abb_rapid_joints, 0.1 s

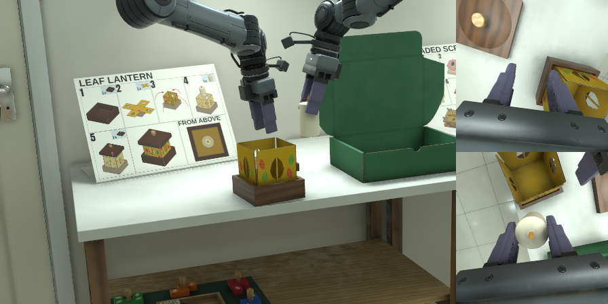R joints -55 15 -28 125 -6 -65 112, 40 -60 204, -6 30 -95, 98 20 0, 43. L joints -34 8 -42 107 32 -65 125, 148 40 143, 7 -13 -99, -89 -45 0, 48. Torso joints 700. Base. Camera -1527 85 481, 97 3 -23, 2 -100 -6
T_ROB_R: MoveAbsJ [-54.8,14.7,-27.9,124.6,-6.4,-64.7,111.9], vmax, fine, tool0;
T_ROB_R: g_MoveTo 43.4;
T_ROB_L: MoveAbsJ [-33.7,8.0,-41.5,107.4,31.5,-65.2,124.9], vmax, fine, tool0;
T_ROB_L: g_MoveTo 47.9;
Set_torso [700.0];
Set_base [0.0,0.0,0.0];

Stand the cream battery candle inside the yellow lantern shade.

T_ROB_R: MoveAbsJ [-46.2,17.5,-44.9,120.8,14.2,-65.7,107.2], vmax, fine, tool0;
T_ROB_R: g_MoveTo 33.4;
T_ROB_L: MoveAbsJ [-33.4,1.5,-30.7,103.7,17.9,-62.3,126.7], vmax, fine, tool0;
